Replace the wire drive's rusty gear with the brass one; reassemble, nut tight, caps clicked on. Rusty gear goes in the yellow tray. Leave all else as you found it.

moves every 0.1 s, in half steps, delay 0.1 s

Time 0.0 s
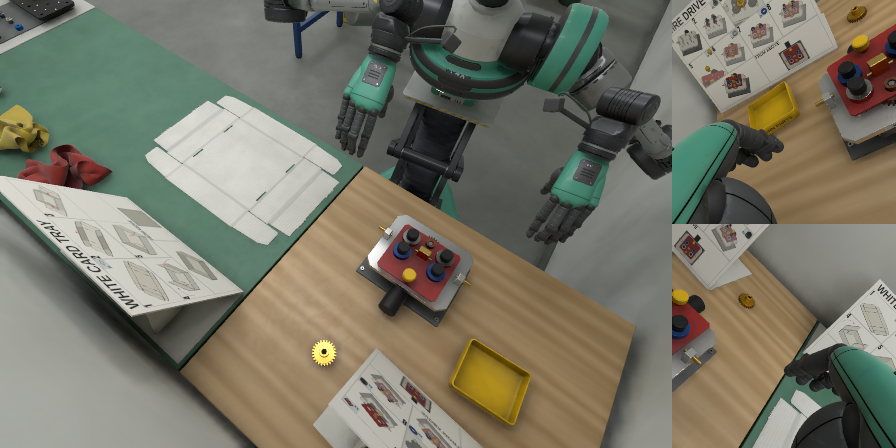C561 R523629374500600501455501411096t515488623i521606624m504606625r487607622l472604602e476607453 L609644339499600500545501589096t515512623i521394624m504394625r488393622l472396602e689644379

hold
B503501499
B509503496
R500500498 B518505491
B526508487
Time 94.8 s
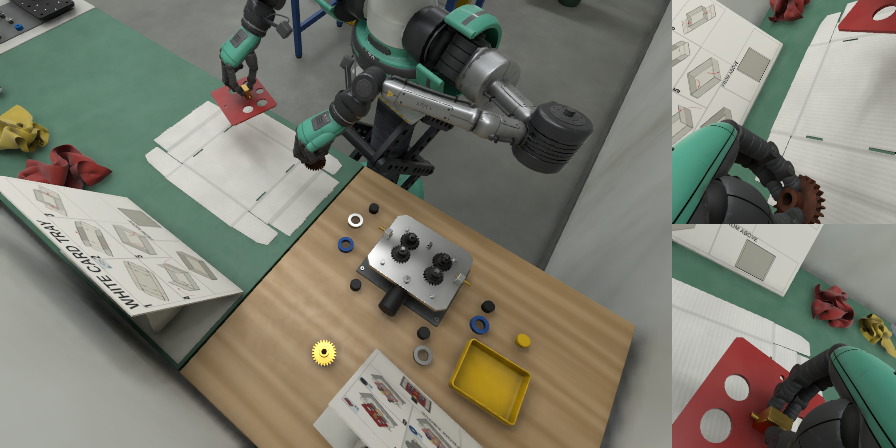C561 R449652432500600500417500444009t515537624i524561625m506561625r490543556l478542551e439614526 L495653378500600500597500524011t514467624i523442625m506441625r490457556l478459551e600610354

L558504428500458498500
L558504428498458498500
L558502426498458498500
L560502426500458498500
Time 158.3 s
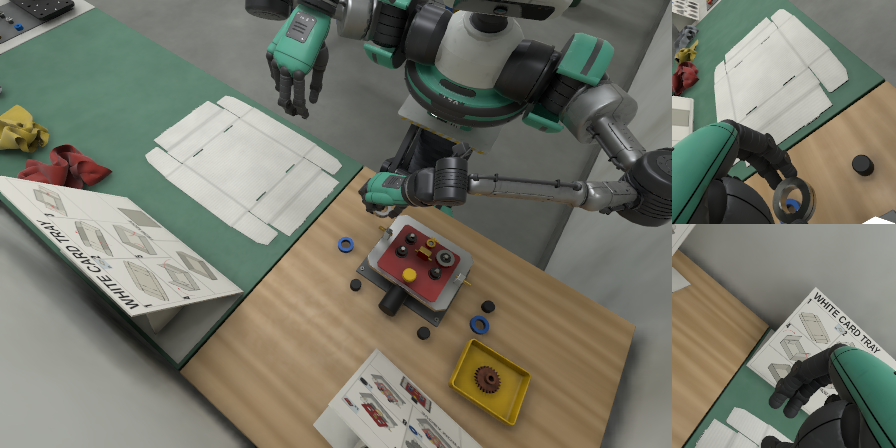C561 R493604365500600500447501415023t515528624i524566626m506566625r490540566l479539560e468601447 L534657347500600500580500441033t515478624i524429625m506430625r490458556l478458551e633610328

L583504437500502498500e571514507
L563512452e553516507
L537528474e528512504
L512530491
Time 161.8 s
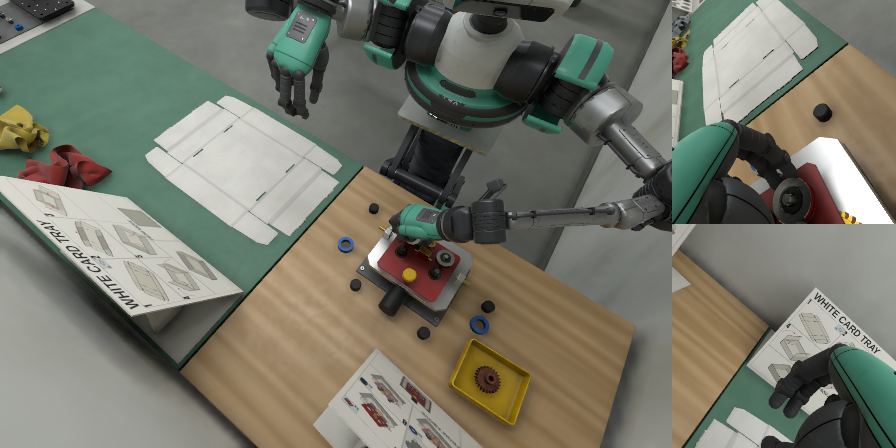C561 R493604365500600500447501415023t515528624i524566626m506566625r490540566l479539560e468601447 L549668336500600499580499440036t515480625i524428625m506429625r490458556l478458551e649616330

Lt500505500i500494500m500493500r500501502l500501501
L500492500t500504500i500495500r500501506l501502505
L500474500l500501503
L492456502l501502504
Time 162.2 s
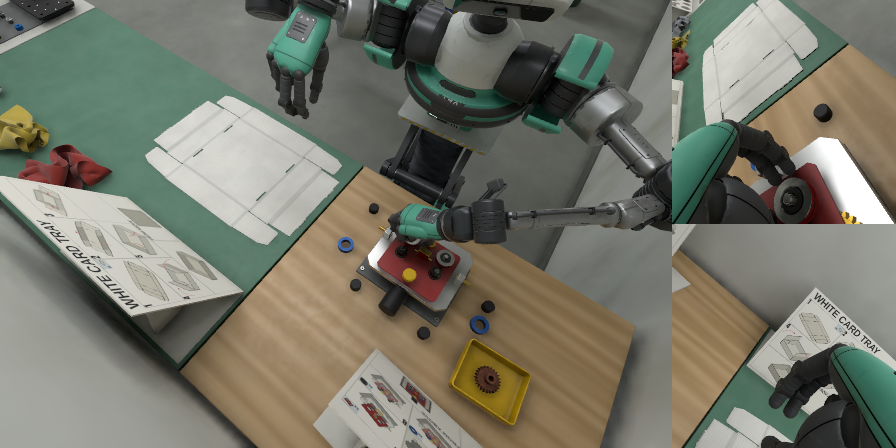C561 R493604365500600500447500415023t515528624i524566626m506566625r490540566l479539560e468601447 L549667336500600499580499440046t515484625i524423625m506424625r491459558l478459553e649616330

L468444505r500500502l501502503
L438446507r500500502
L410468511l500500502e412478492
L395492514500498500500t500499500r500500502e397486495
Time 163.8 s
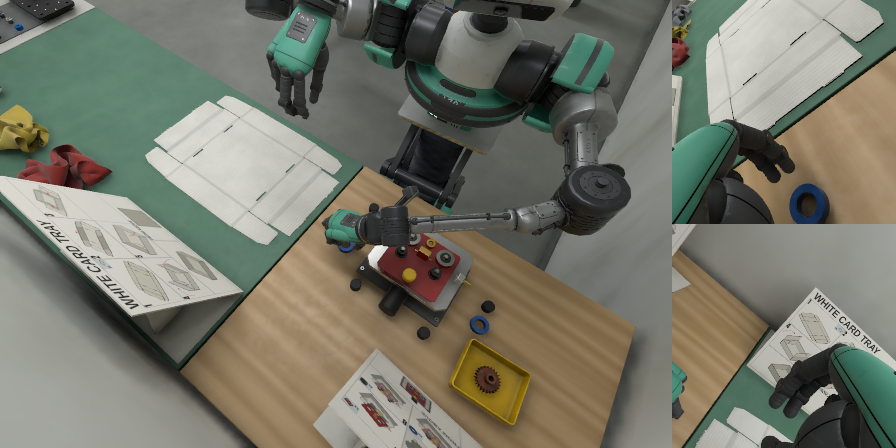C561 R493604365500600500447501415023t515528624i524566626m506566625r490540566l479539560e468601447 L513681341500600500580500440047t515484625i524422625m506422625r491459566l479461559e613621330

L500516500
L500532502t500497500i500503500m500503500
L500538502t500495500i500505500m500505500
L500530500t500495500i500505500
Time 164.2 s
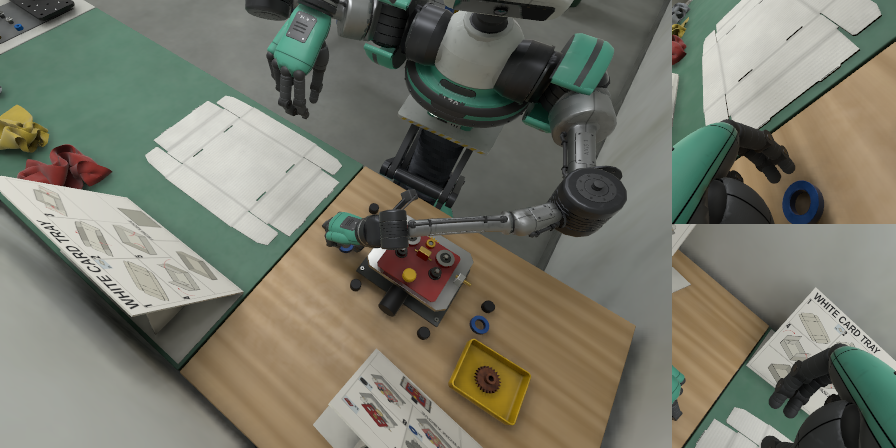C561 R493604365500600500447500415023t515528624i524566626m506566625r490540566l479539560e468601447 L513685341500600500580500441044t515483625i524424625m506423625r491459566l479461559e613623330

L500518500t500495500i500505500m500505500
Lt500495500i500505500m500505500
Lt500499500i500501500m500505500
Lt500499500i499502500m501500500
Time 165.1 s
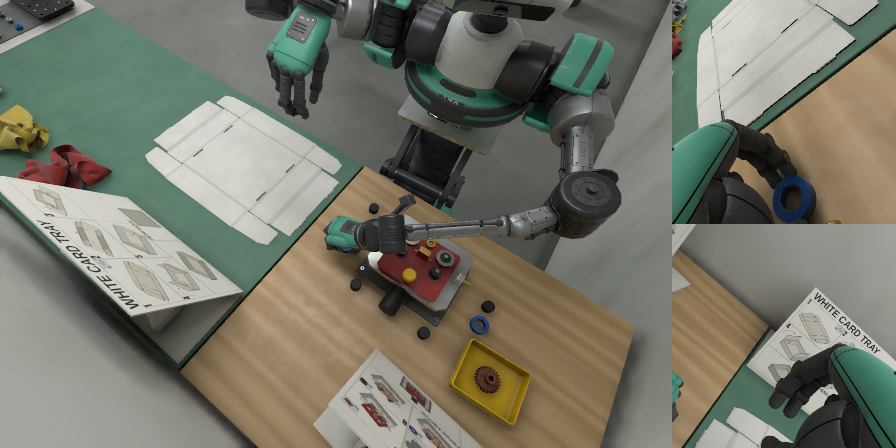C561 R493604365500600500447501415023t515528624i524566626m506566625r490540566l479539560e468601447 L513688341500600500580500441033t515477624i524429625m506429625r491459564l479461558e613625330

L500490500m500505499l500500498
L500472500r500500497l500500498e502480498
L500444500e503468497
L500418500r500499497l500499498e506458499
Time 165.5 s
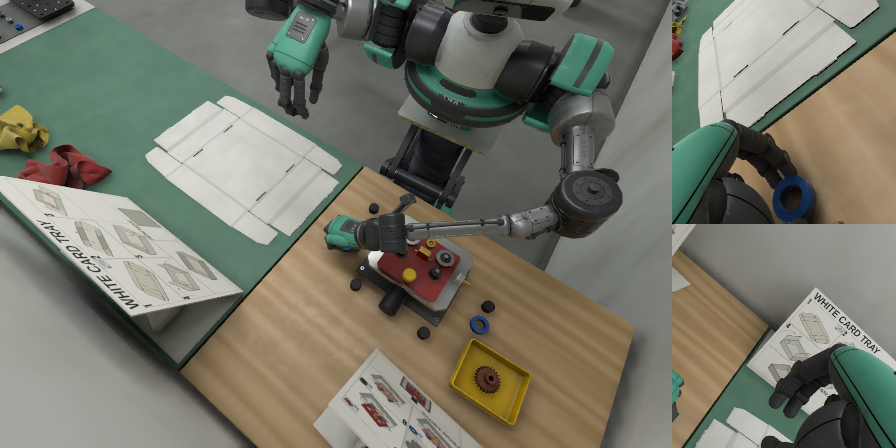C561 R493604365500600500447501415023t515528624i524566626m506566625r490540566l479539560e468601447 L513686341500600500580500440033t515477624i524428626m506430625r490459561l479460555e613624330

L502398500e508454500
L509394496r500499498l500499498e510454500
L528406488e526462497
L556428476e556472492
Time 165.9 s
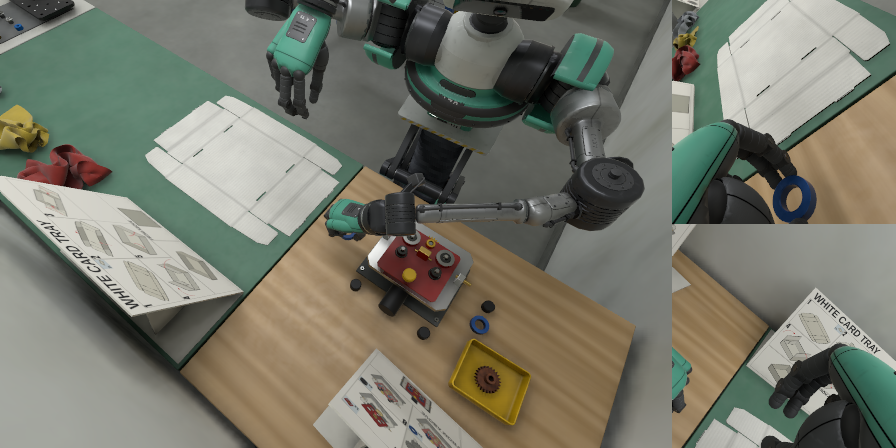C561 R493604365500600500447500415023t515528624i524566626m506566625r490540566l479539560e468601447 L514668341500600499580500441033t515477624i524428626m506430625r490459558l478459553e615615330

L580454465r500499499l500499499e576484490
L595480457e586496492
L597494457e587506496
L596502459e584508501
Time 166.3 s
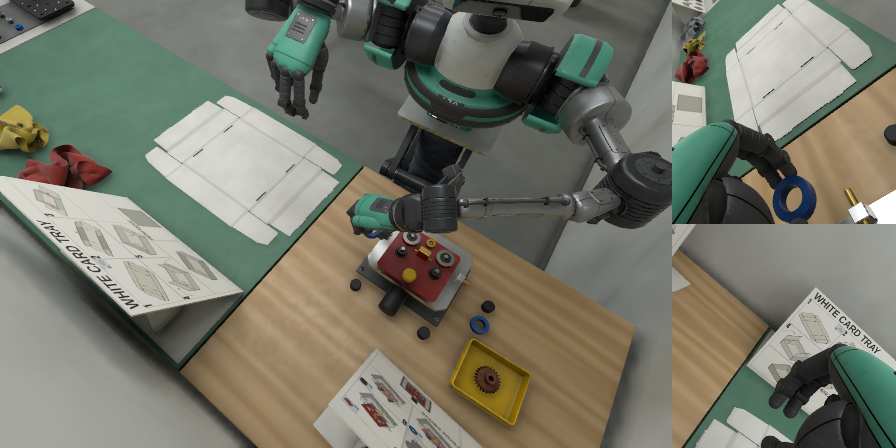C561 R493604365500600500447501415023t515528624i524566626m506566625r490540566l479539560e468601447 L528657334500600499580500441033t515477624i524428626m506430625r490458557l478458551e628611328

L575514468502502498500
L543528481
L515530495
hold
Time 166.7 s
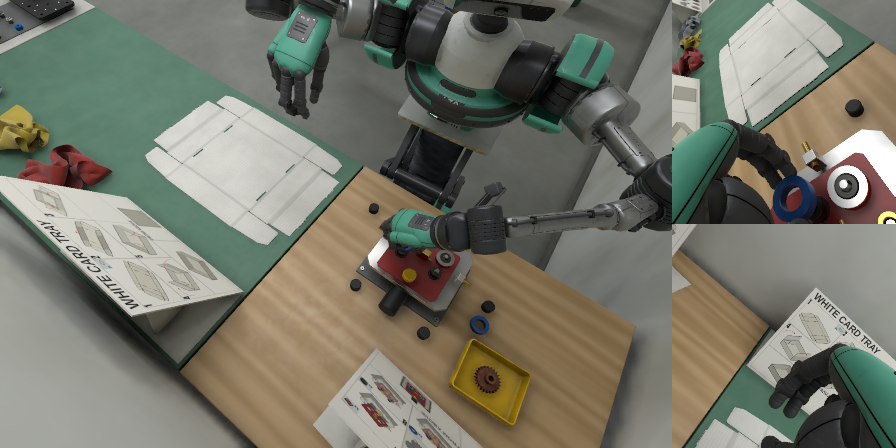C561 R493604365500600500447500415023t515528624i524566626m506566625r490540566l479539560e468601447 L543660328500600500580500440033t515477624i524429626m506430625r490458556l478458551e641614328

L500504500
hold
hold
hold
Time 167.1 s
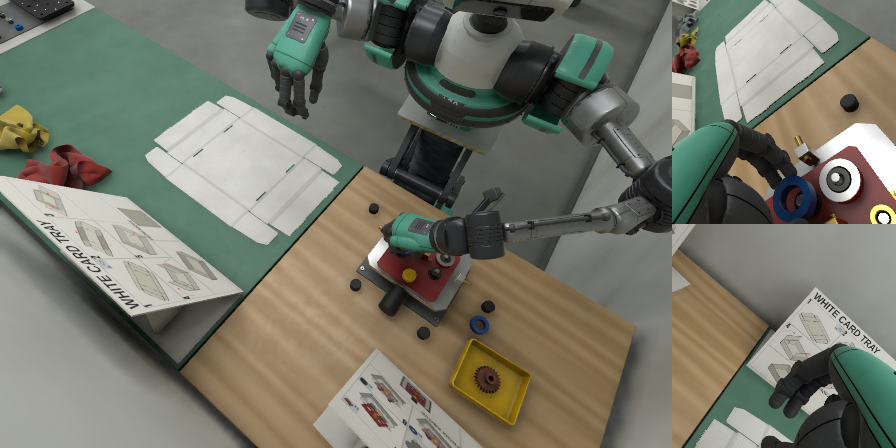C561 R493604365500600500447500415023t515528624i524566626m506566625r490540566l479539560e468601447 L543662328501600500580499440033t515477624i524429626m506430625r490458556l478458551e642615328

L500504502
L498508502
L500512502
L500510500
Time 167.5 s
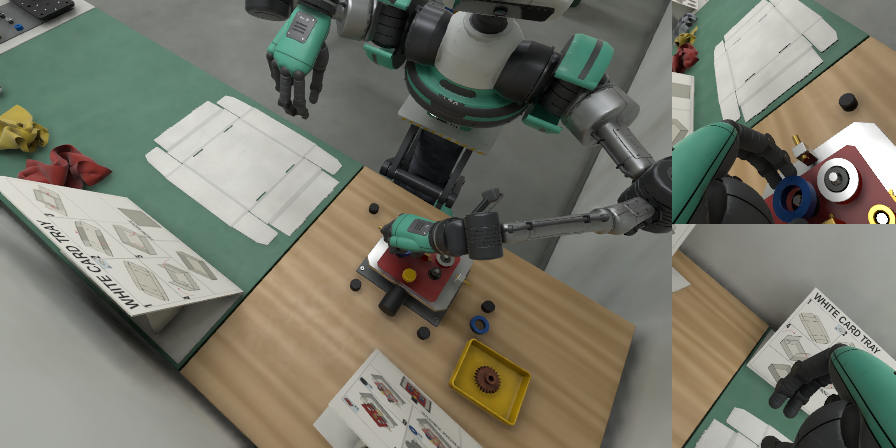C561 R493604365500600500447501415023t515528624i524566626m506566625r490540566l479539560e468601447 L543663328501600500580499440033t515477624i524429626m506430625r490458556l478458551e642615328

L500510500
L500508500
L500510502
L500510502
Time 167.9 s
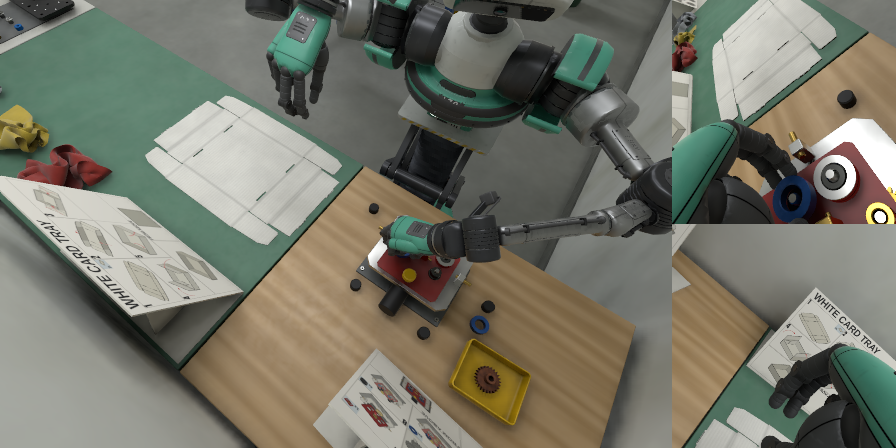C561 R493604365500600500447501415023t515528624i524566626m506566625r490540566l479539560e468601447 L543665328501600500580499440033t515477624i524429626m506430625r490458556l478458551e642616328

L500510502
L500508500
L500510500
L500508500
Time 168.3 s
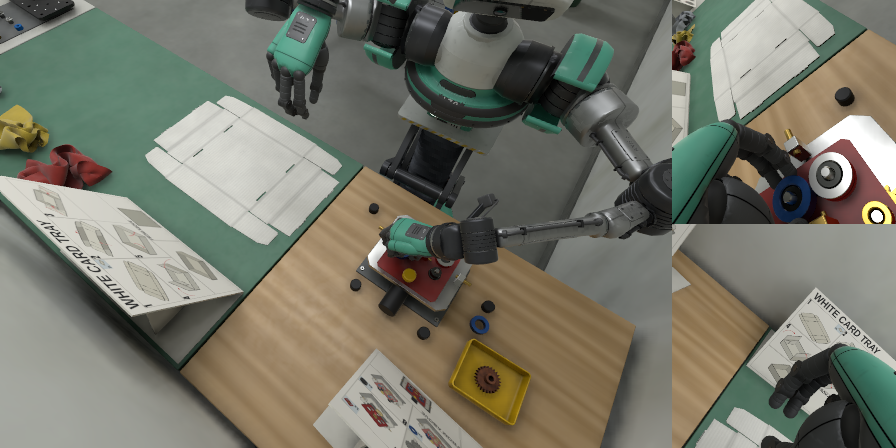C561 R493604365500600500447501415023t515528624i524566626m506566625r490540566l479539560e468601447 L543667328501600500580499440033t515477624i524429626m506430625r490458556l478458551e642617328

L502506500
L502504500
L500498500
hold
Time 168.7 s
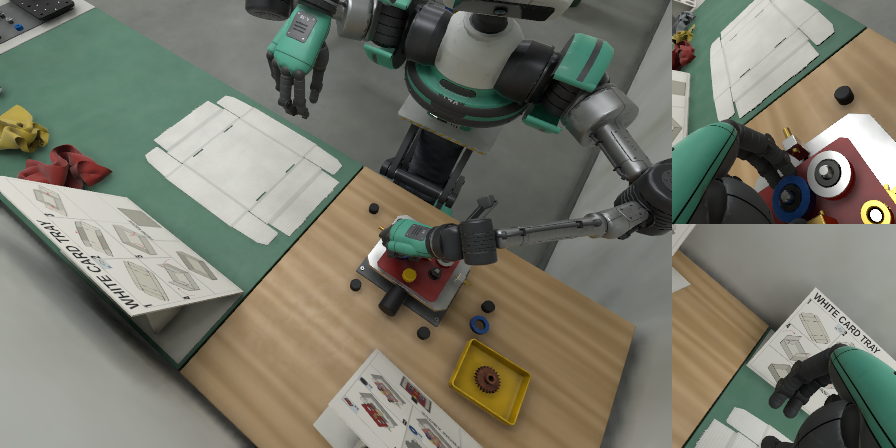C561 R493604365500600500447500415023t515528624i524566626m506566625r490540566l479539560e468601447 L543668328500600500580500440033t515477624i524429626m506430625r490458556l478458551e642617328

L500500500
hold
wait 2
L502498500t500491499i500506499r500499499
Lt500496499i500502499m500502499
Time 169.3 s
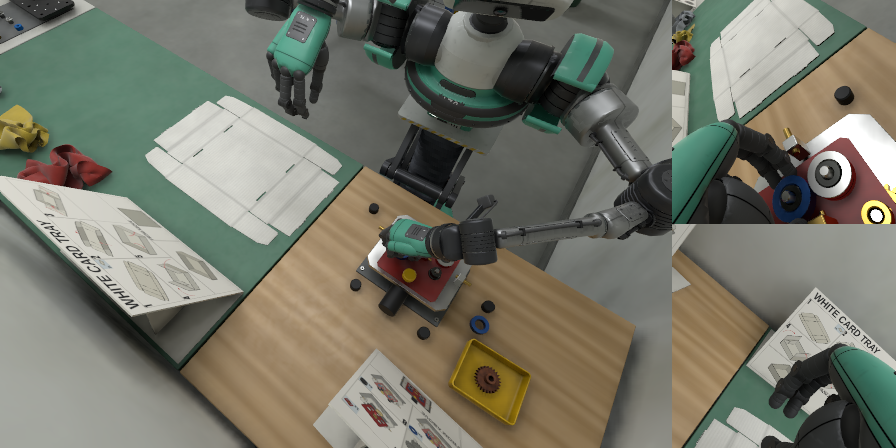C561 R493604365500600500447500415023t515528624i524566626m506566625r490540566l479539560e468601447 L543668328501600500580499440033t515477624i524429626m506430625r490458556l478458551e642617328

Lt500501500i500499500m500499500r500501500
Lm500499500r500501501
Lt500501500i500498500m500498500
Lt500502500i500498500m500498500
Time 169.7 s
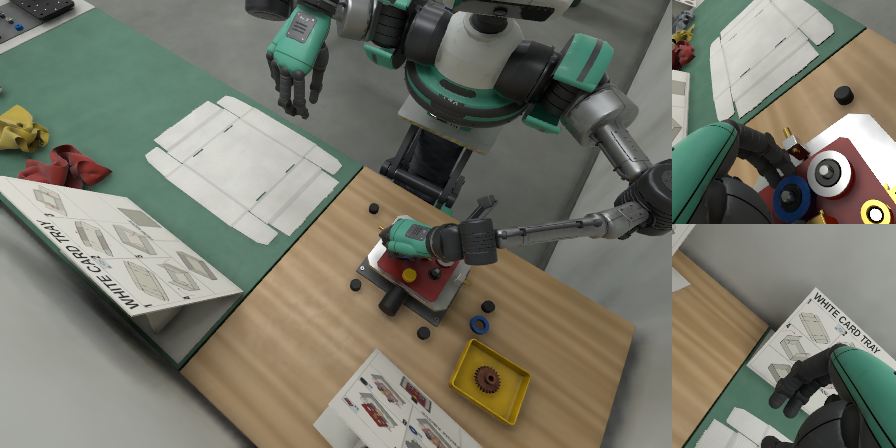C561 R493604365500600500447500415023t515528624i524566626m506566625r490540566l479539560e468601447 L543668328501600500580499440037t514479624i524427626m506428625r490458557l478458551e642617328

Lt500505500i500495500m500495500
L500490500m500495500r500501504l500500503
L500472500l501502505
L507454494500498500500l501503506
L523440483500494500500r500501505l501502504
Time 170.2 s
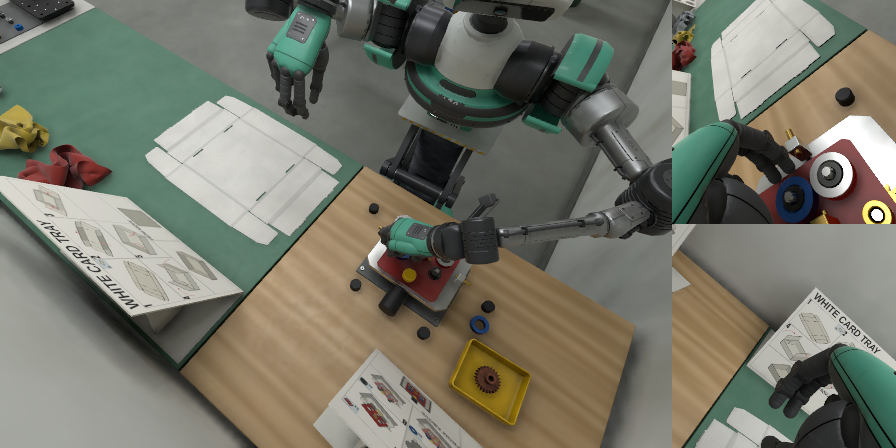C561 R493604365500600500447501415023t515528624i524566626m506566625r490540566l479539560e468601447 L543666328501600500580499440046t514483624i524422626m506423625r490459560l478459554e642617328

L544446466500490500500r500501505l500500502
L566468447500484500500l500500502e556488513
L582492435500482500500
L587500430500480500500
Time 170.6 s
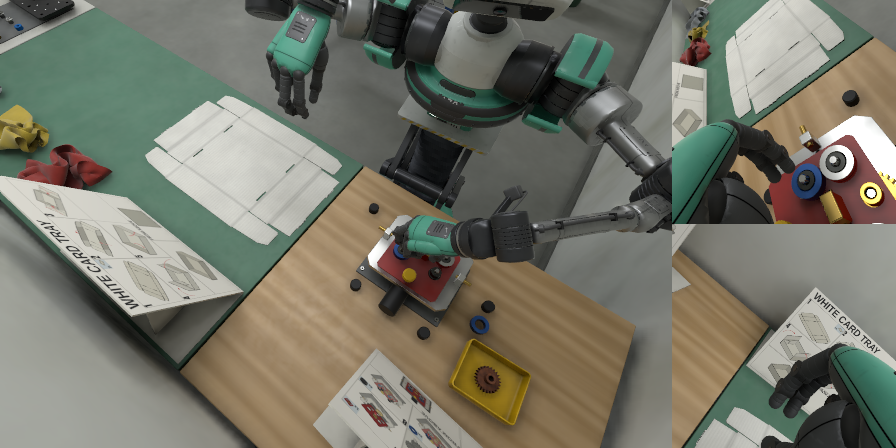C561 R493604365500600500447500415023t515528624i524566626m506566625r490540566l479539560e468601447 L551656322500600500584499445047t514484624i524422626m506422625r490460565l478460558e649614330

L585500431500480500500
L584500431500480498500
L584502433500480498500e550502522
L586506433500478498500e546500523
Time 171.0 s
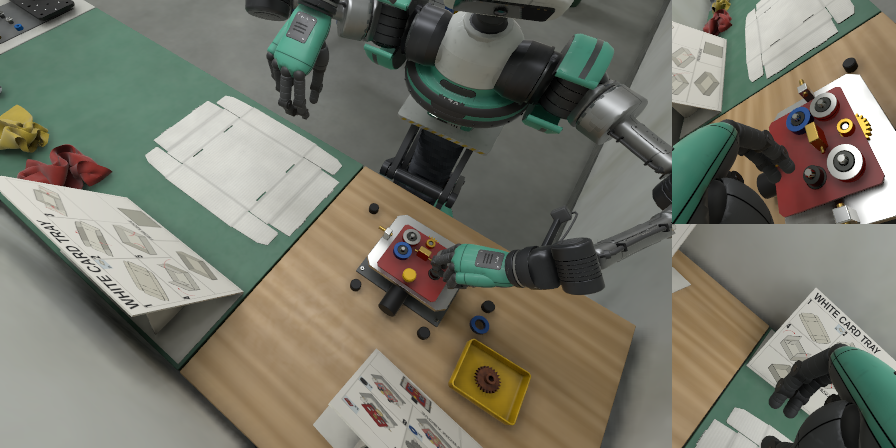C561 R493604365500600500447501415023t515528624i524566626m506566625r490540566l479539560e468601447 L568656308500600500591500458047t514484624i524422626m506422625r490460566l478461559e662616334

L579522438500480500500
L565552449500486500500
L544580466500492500500
L521594483500496498500
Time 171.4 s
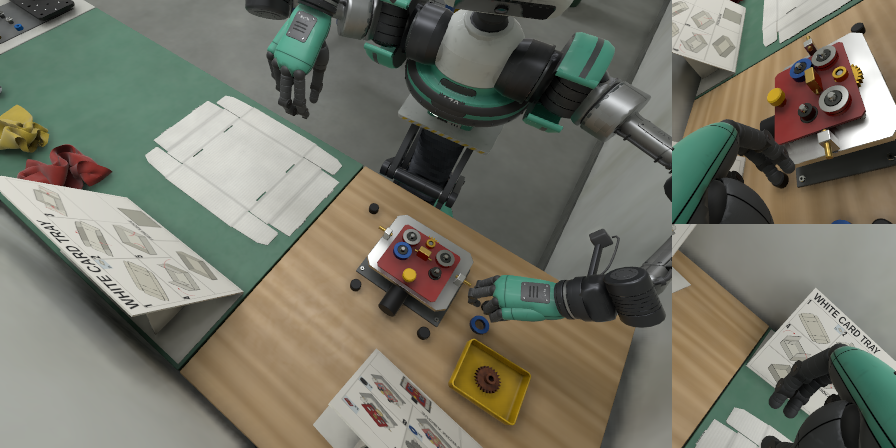C561 R493604365500600500447500415023t515528624i524566626m506566625r490540566l479539560e468601447 L584661295500600500595500470047t514484624i524422626m506422625r490460566l478461559e669618338

L505588495
L500570502
L500542502
L500520502
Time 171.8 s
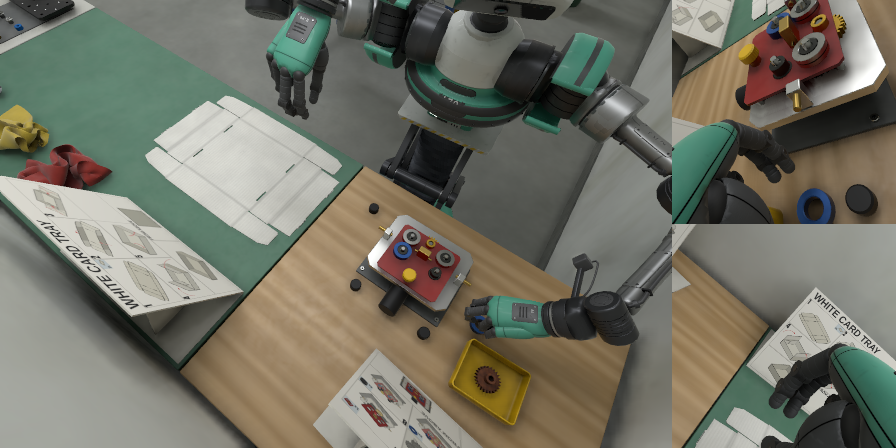C561 R493604365500600500447501415023t515528624i524566626m506566625r490540566l479539560e468601447 L586678293501600500596499472047t514484624i524422626m506422625r490460566l478461559e670622338

L500504500
hold
hold
L500516500
L502532498t501497500i500504500m500503500e498502498
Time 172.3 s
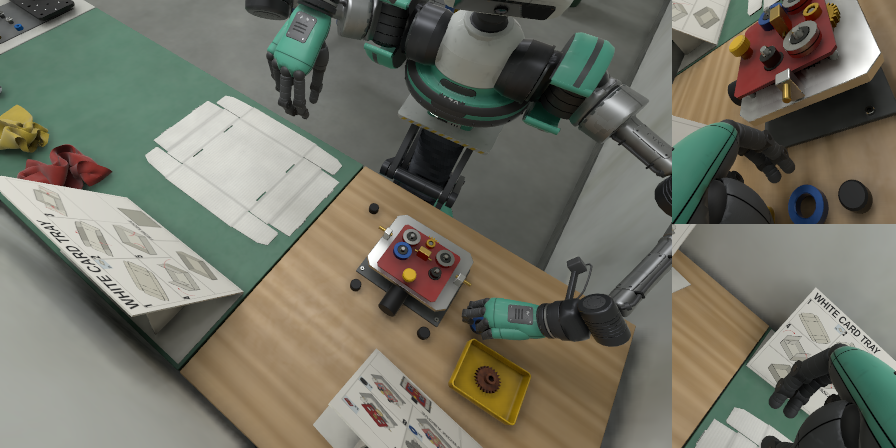C561 R493604365500600500447500415023t515528624i524566626m506566625r490540566l479539560e468601447 L586681293501600500596499472047t514484624i524422626m506422625r490460566l478461559e670623338

L502538500t501495500i500506500m500505500
L500530498i500506500m500505500
L500518500t500496500i500506500m500505500
Lt500496500i500506500m500505500
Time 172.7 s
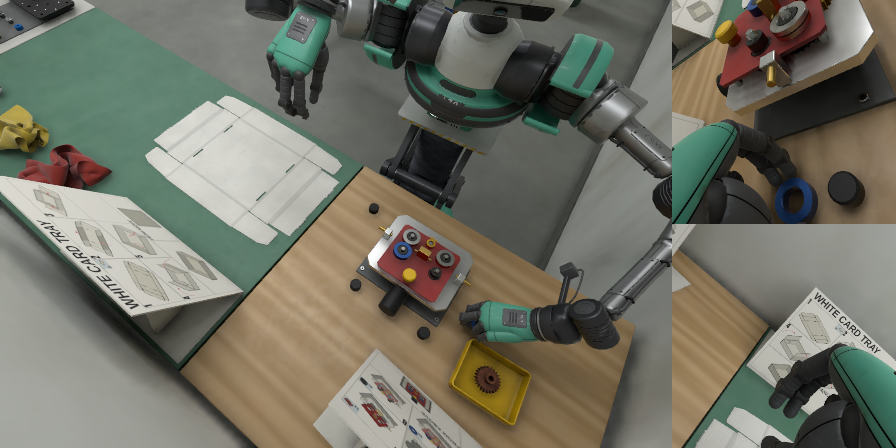C561 R493604365500600500447501415023t515528624i524566626m506566625r490540566l479539560e468601447 L586687293501600500596499472038t515480624i524427626m506427625r490460566l478461559e669624338

Lt500501500i499501500m500505500
Lt500499500i499503500m500501500
Lt500493499i499504499m500501499r500500499
Lt501488498i499506499m500503499r500500497l501500497
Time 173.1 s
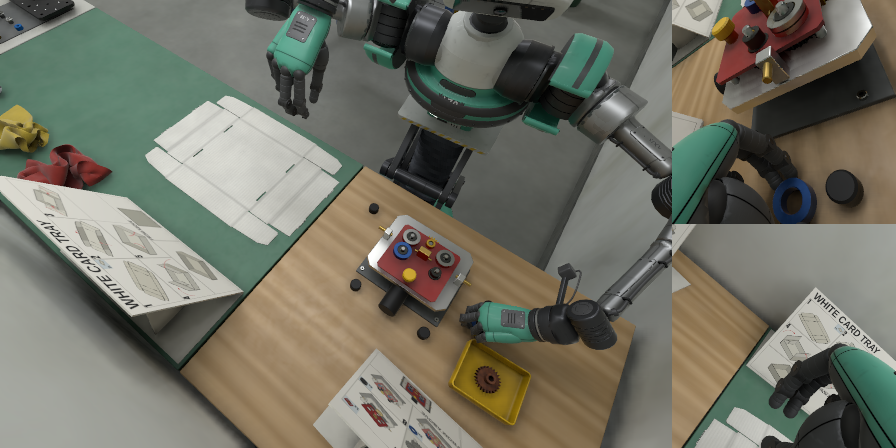C561 R493604365500600500447500415023t515528624i524566626m506566625r490540566l479539560e468601447 L586688293500600500596500472036t515481625i524429626m506430626r490460566l478461559e669624338

Lt501487497i499507498m500504498
Lt501487497i499508498m500506498r500500497
Lt501488498r500500497l500500498
L500490500l500500498
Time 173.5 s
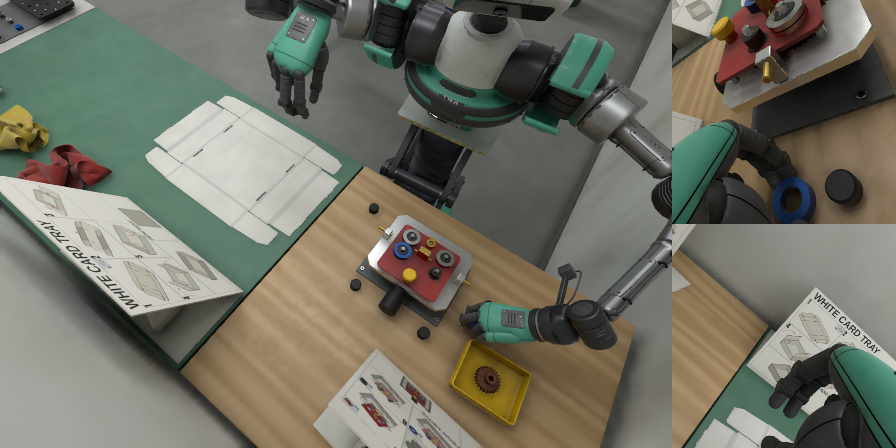C561 R493604365500600500447500415023t515528624i524566626m506566625r490540566l479539560e468601447 L586688293500600500596500472033t515478624i524430626m506430625r490460562l479461556e669624338

L500472500r500500497l500499498
L498442500
L498414500m500505499r500499497l500499498
L495394503
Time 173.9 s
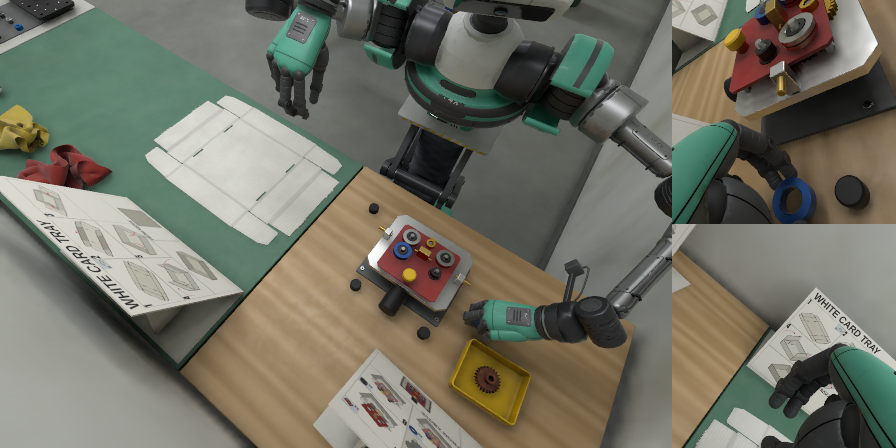C561 R493604365500600501447501415023t515528624i524566626m506566625r490540566l479539560e468601447 L587681293501600500596499472033t515478624i524430626m506431625r491460559l479460554e670623338

L490390508e498468498
L472406522r499499499l500499498
L448430544
L427460562
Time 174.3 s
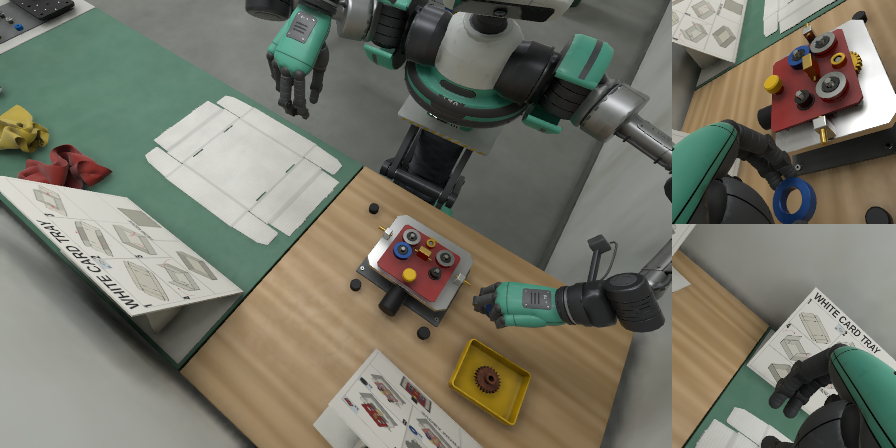C561 R493604365500600501447501415023t515528624i524566626m506566625r490540566l479539560e468601447 L583661296501600499596499472033t515478624i524430626m506431625r490459557l478459552e670618338

L417480571r500499499
L417496571e468490484
L418502568500502502500e466488485
L436510555
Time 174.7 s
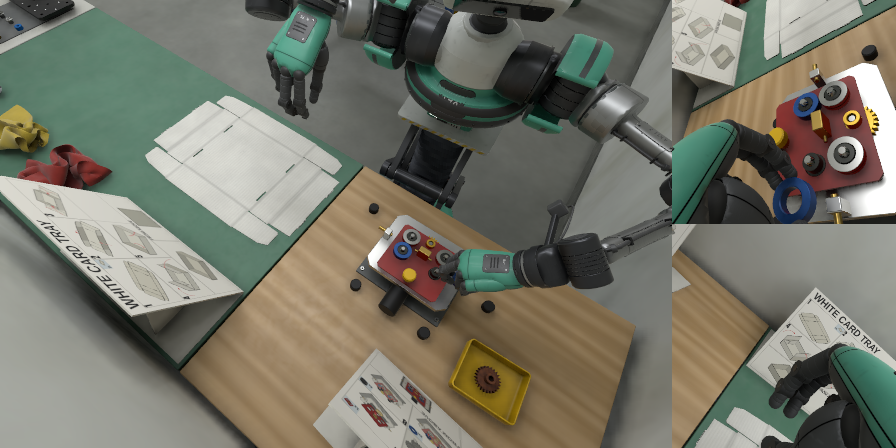C561 R493604365500600500447500415023t515528624i524566626m506566625r490540566l479539560e468601447 L567657309501600500596499472033t515478624i524430626m506431625r490458556l478458551e665616335

L464526534
L488530513
hold
hold
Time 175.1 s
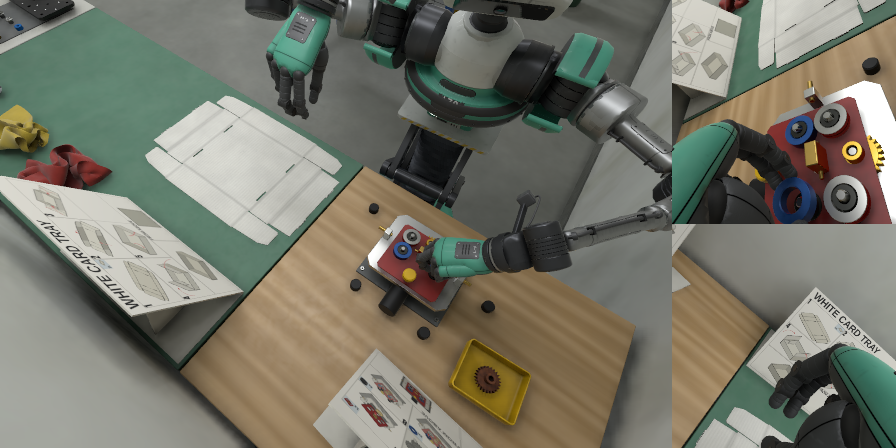C561 R493604365500600500447501415023t515528624i524566626m506566625r490540566l479539560e468601447 L560662315501600500596499471033t515478624i524430626m506431625r490458556l478458551e661616334

hold
hold
hold
L500500500
L498504502
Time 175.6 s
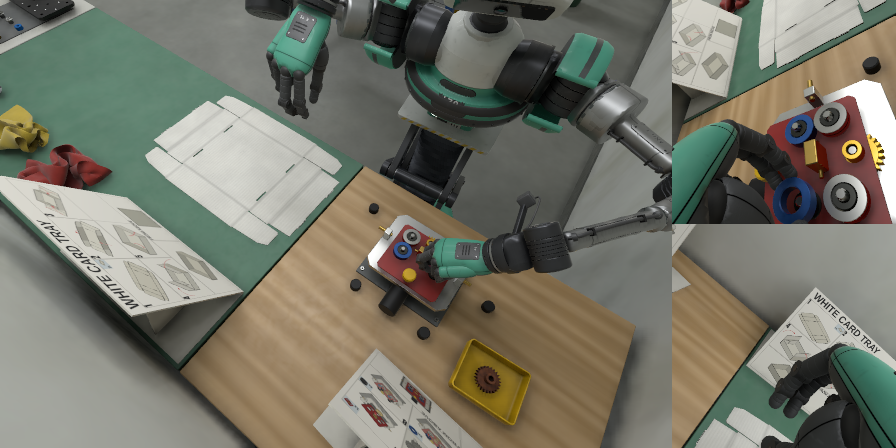C561 R493604365500600500447500415023t515528624i524566626m506566625r490540566l479539560e468601447 L560662315500600500596500471033t515478624i524430626m506431625r490458556l478458551e661616334

L497508505
L497510505
L498510502
L500510500
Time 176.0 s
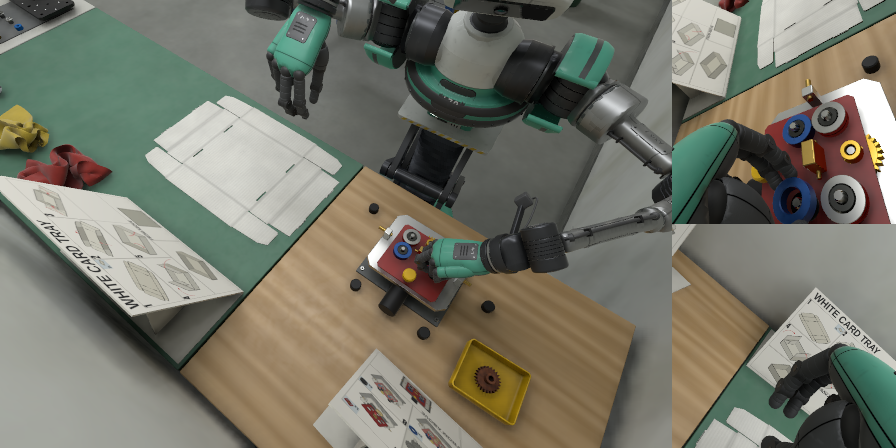C561 R493604365500600500447501415023t515528624i524566626m506566625r490540566l479539560e468601447 L559663316500600500596500471033t515478624i524430626m506431625r490458556l478458551e661616334

L502508500
L502508500
L500508500
L500510500
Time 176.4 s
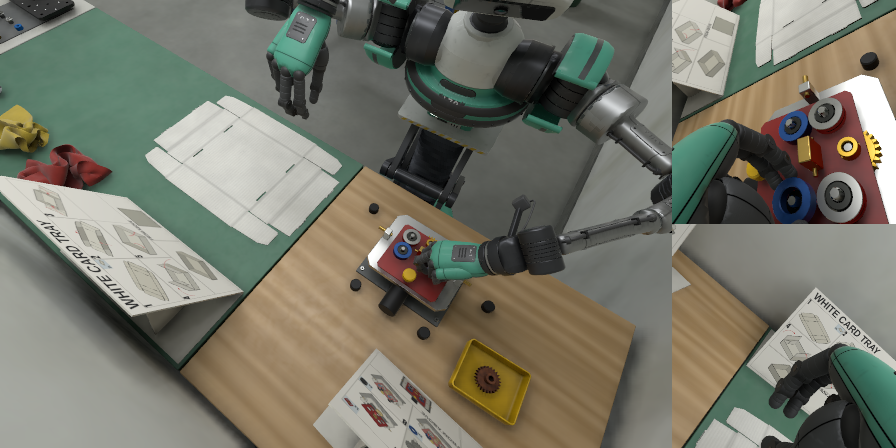C561 R493604365500600500447501415023t515528624i524566626m506566625r490540566l479539560e468601447 L560665316500600500596500471033t515478624i524430626m506431625r490458556l478458551e661617334

L500510500
L500510502
L500508502
hold
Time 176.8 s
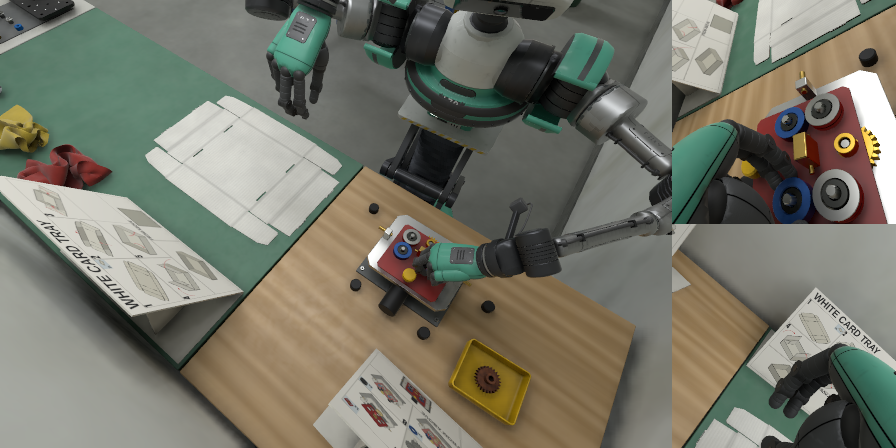C561 R493604365500600500447501415023t515528624i524566626m506566625r490540566l479539560e468601447 L559668316500600500596500471033t515479624i524430626m506431625r490458556l478458551e661618333

L500502500
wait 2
Lt501491498i500505499m500504499r500499500
L500500500t500497500i500502500m500501500
Lt500501500i500499500m500499500r500501500
Lt500501500r500501500
Lt500502500i500498500m500498500
Lt500502500i500497500m500497500
Lt500505500i500493500m500493500r500500501l500501501
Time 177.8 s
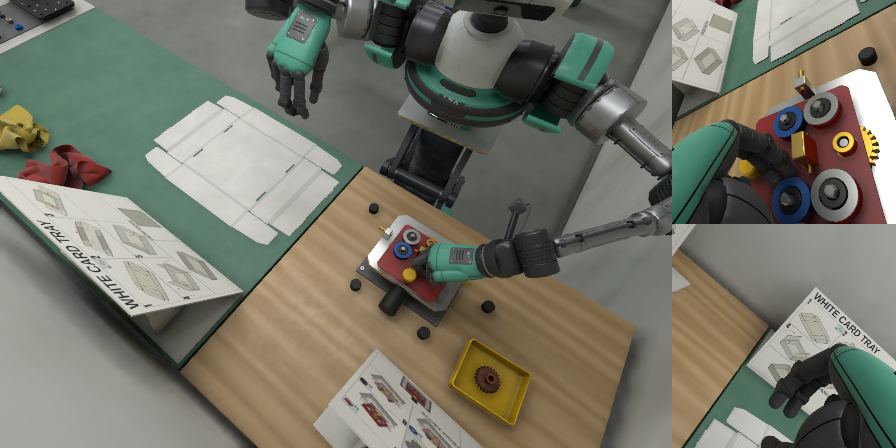C561 R493604365500600500447501415023t515528624i524566626m506566625r490540566l479539560e468601447 L559668316500600500596500471038t515481624i524428626m506429625r490458556l478458551e661618333

L500490500t500504500m500493500r500502503
L500472500t500502500i500496500m500493500r500501506l501502505
L509450496t500496500i500502500m500501500r500501509l501502508
L530438487t501492499i499505499m500506499r500500506l501501506e521482510
